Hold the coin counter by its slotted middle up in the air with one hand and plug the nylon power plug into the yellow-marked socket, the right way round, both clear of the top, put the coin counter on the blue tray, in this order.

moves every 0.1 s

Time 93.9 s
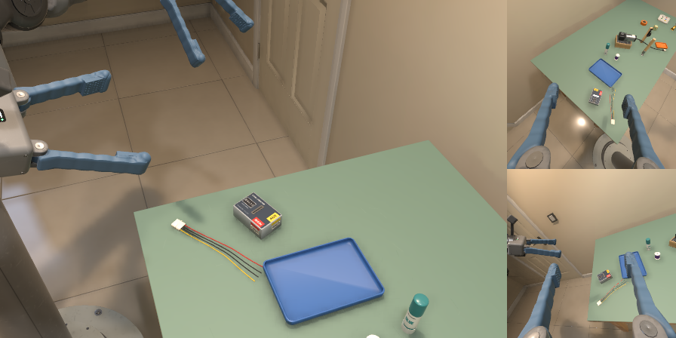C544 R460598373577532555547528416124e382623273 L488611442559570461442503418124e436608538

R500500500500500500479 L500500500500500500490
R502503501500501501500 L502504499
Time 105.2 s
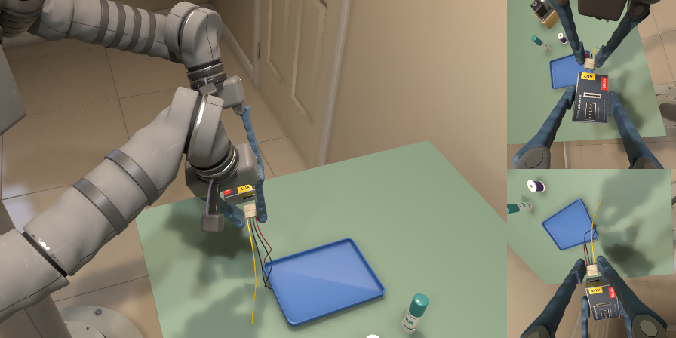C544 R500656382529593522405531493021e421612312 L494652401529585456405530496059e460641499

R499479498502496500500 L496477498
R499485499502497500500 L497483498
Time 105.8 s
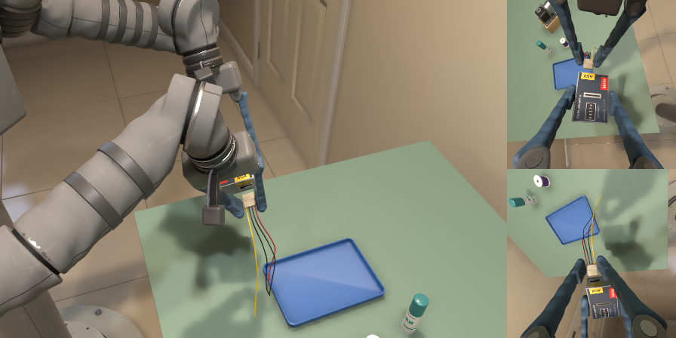C544 R500650382528592526406532490021e421610311 L493646401529585456405530496059e463636498

hold
hold
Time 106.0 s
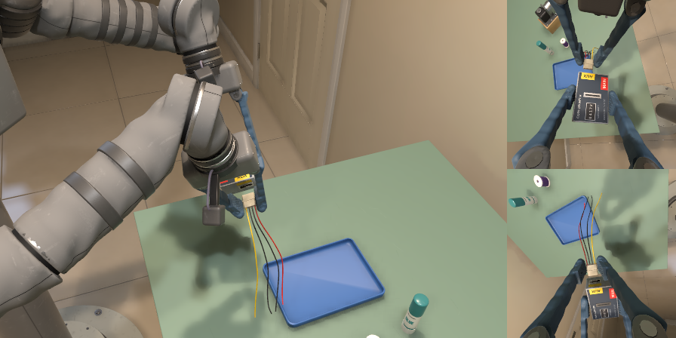C544 R500650382528592526406532490021e421610311 L493646401529585456405530496059e464636498

hold
hold
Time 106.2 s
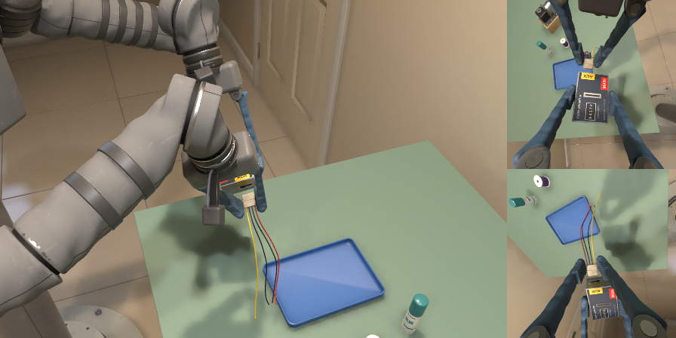C544 R500650382528592526406532490021e421610311 L493646401529585456405530496059e464636498

R499500501
R499499503499501499500
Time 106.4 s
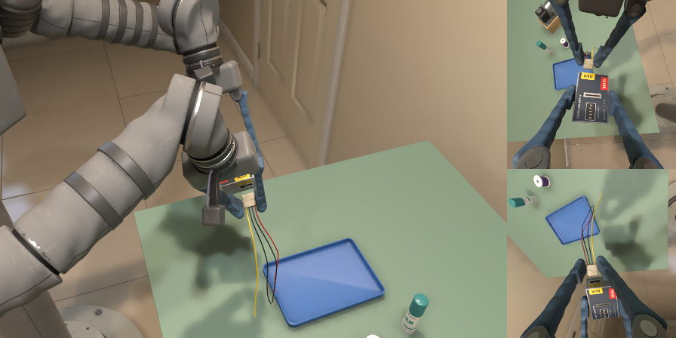C544 R500650382528592526406532490021e421610311 L493646401529585456405530496059e464636498

R498499505
R498498506
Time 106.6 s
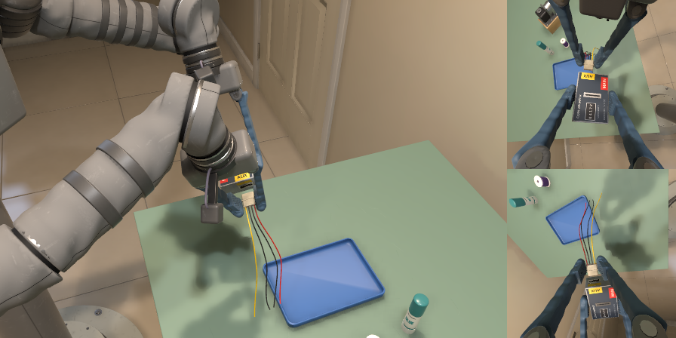C544 R499650383529592525406532491021e421610311 L493646401529585456405530496059e464636498

R498498507
R499498507
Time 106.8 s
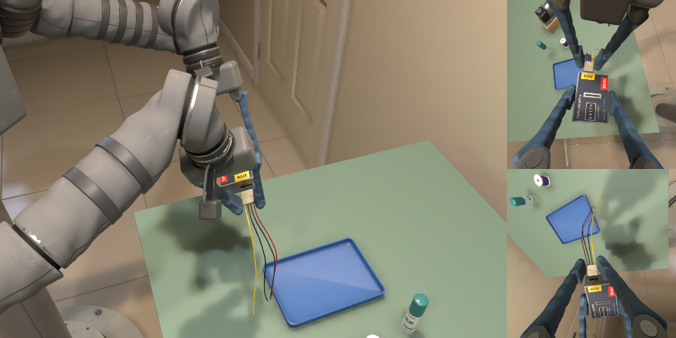C544 R499650384529592525406532491021e421609311 L493646401529585456405530496059e464636498

R499498508
R499498507
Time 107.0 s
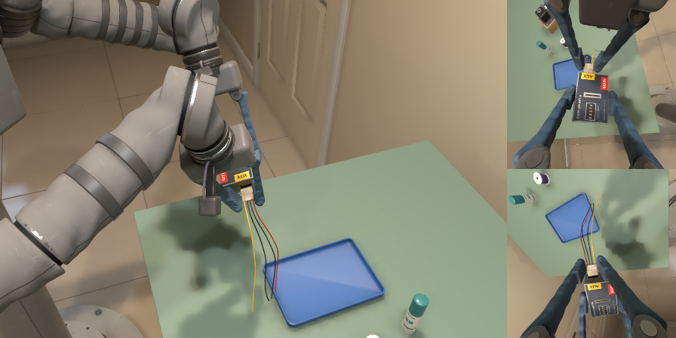C544 R499649385529592525406532491021e422609312 L493646401529585456405530496059e464636498

R499498507
R499498507
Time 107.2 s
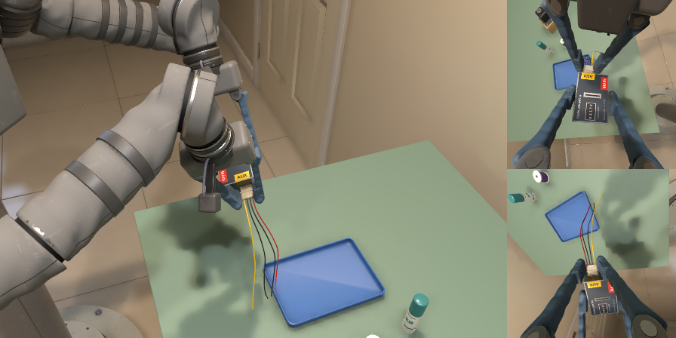C544 R499649386529592525406532491021e422609313 L493646401529585456405530496059e464636498

R499498508
R498498509
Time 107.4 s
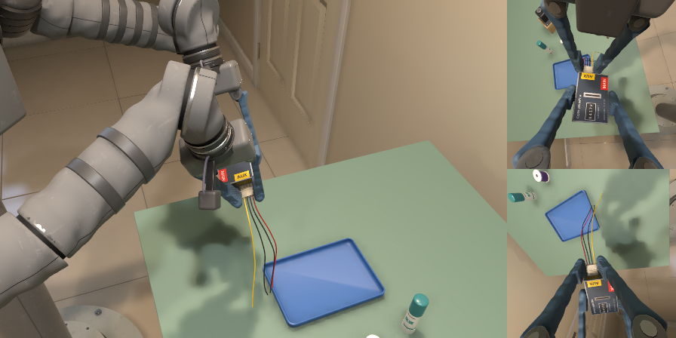C544 R499649387530592524406532491021e422608313 L493646401529585457405530496059e463636498

R497498510
R497498511
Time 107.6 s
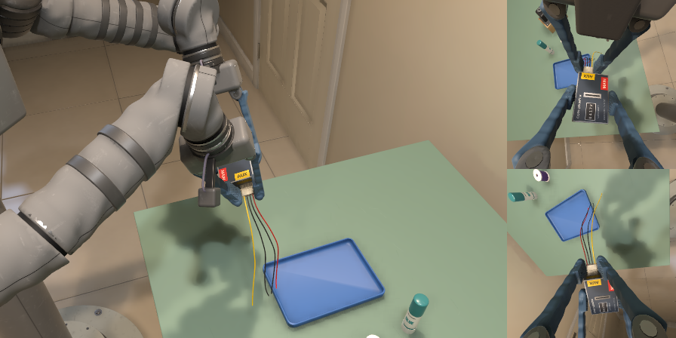C544 R499649387530593524406532491021e422608314 L493646401529585457405530496059e463636499

R500500500500500500500 L500500500500500500500
R500501498501499500500
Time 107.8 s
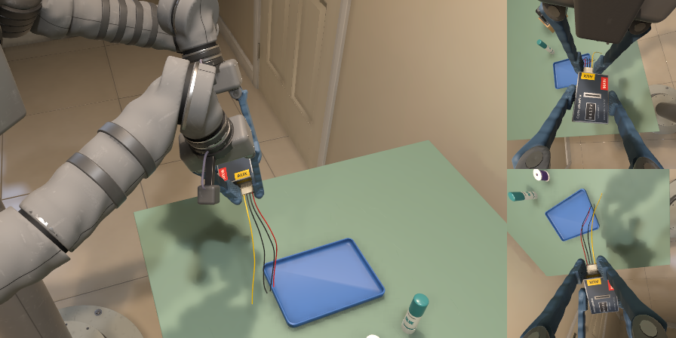C544 R499649388530593523406533491021e423608314 L493645402529586457405530496059e464635499

R500501497
hold
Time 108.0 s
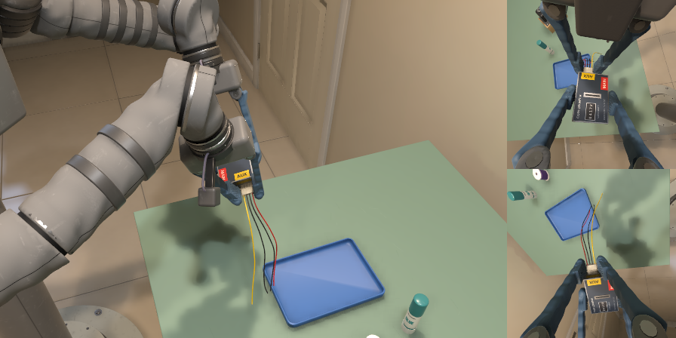C544 R499649388530592525406533491021e422608314 L493646401529585457405530496059e463636498

hold
L500499501
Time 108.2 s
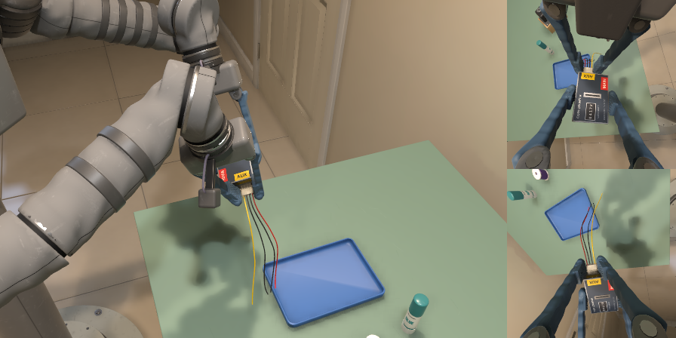C544 R499649388530592525406533491021e422608314 L493646401529585457405530496059e463636498

hold
hold
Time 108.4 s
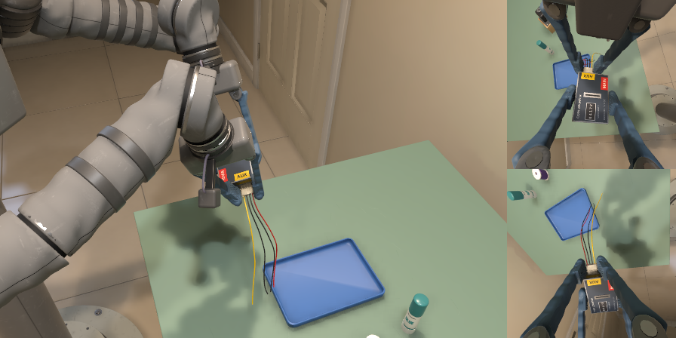C544 R499649387529592525406533491021e422608314 L493646401529585457405530496059e463636498

R500500499500500500510
R500500499500500500507
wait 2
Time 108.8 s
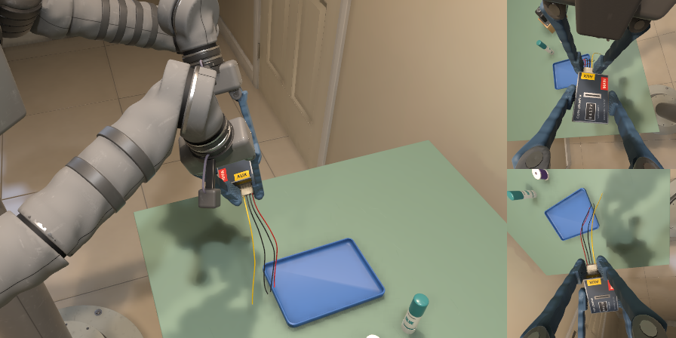C544 R499649387529592525406533491025e422608314 L493646401529585457405530496059e464636498

hold
hold
hold
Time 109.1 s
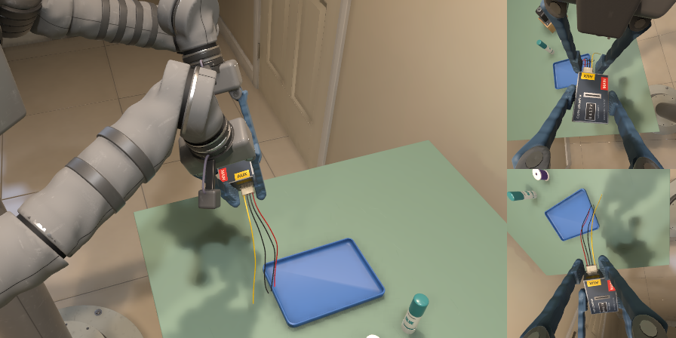C544 R499649387529592525406533491028e422608313 L493646401529586457405530496059e464635499

R500501499502499501500
R501503498505499501500
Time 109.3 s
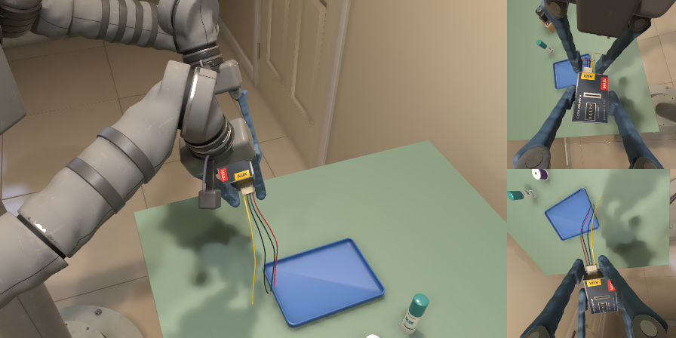C544 R499649387529592526406532491028e422609313 L493646401529586457405530496059e464635499

R502504496508498501500
R502505495509497501500
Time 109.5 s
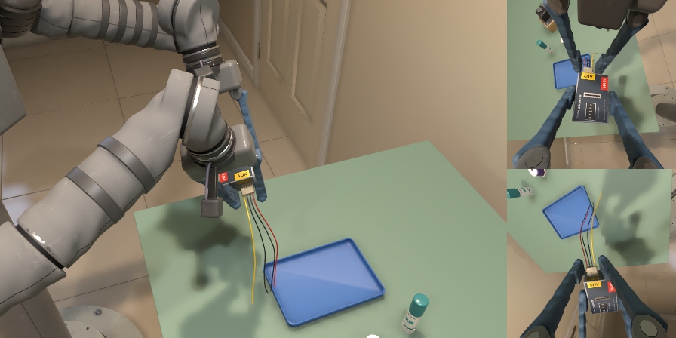C544 R499650387528591530406532491028e421610312 L493646401529585457405530496059e464635499

R501504496507498501500
hold
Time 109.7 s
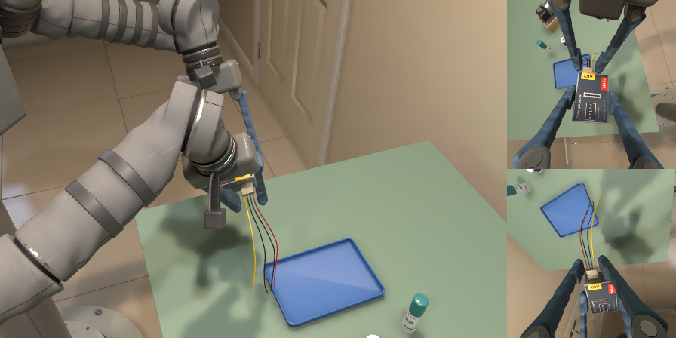C544 R499650386527590535406532491028e420613311 L493646401529585457405530496059e463635499

hold
R500501500500500500471
hold
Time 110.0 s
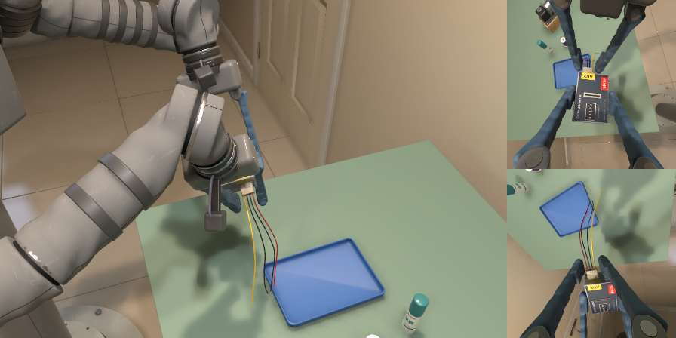C544 R499650386527590535406532492028e420613310 L493646401529586457405530496059e464635499

hold
hold
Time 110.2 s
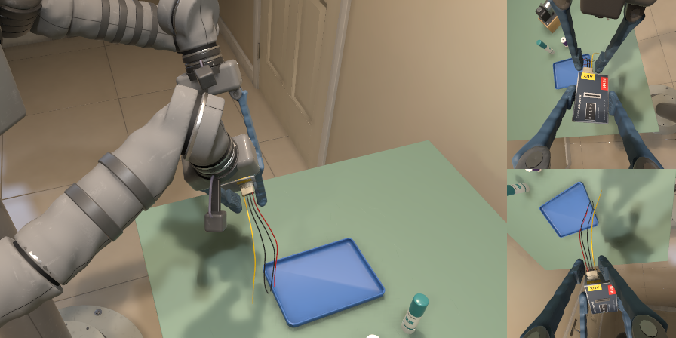C544 R499651386527590535406532492021e420614310 L493646401529586457405530496059e464635499

hold
hold
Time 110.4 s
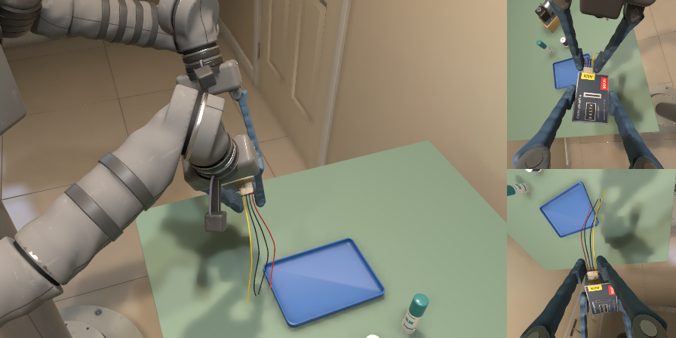C544 R499651386527590535406532492020e420614310 L493646401529586457405530496059e464635499

hold
hold
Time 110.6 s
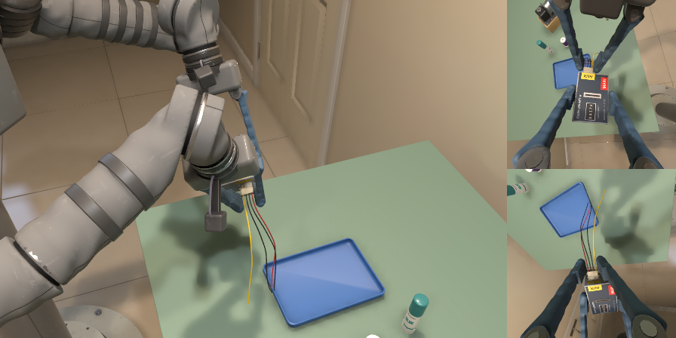C544 R499651386527590535406532492020e420614310 L493646401529586457405530496059e464635499

hold
R500499501
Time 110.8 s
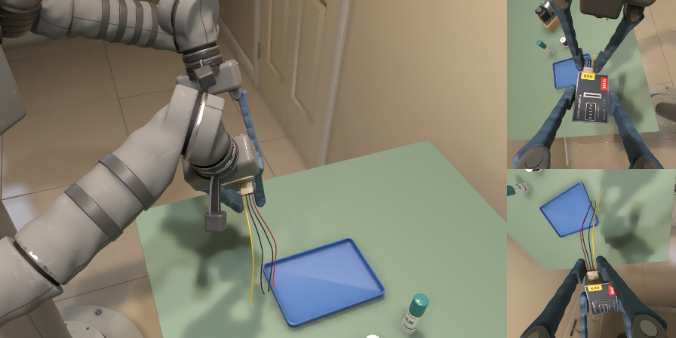C544 R499651386527590535406532492020e420614310 L493646401529586457405530496059e464635499

R499499504
R499498506
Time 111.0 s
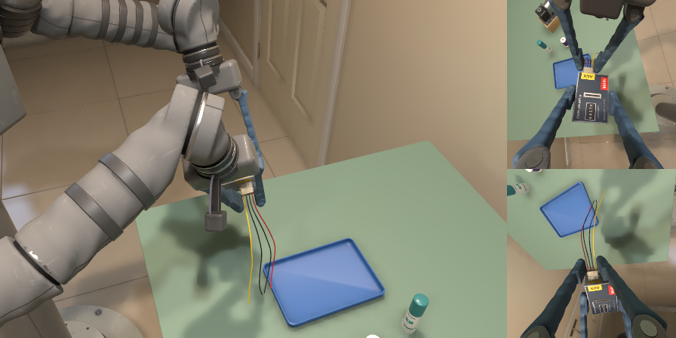C544 R499651386527590535406532492020e420613311 L493646401529586457405530496059e464635499

R498498508501499500500
R498498510501499500500
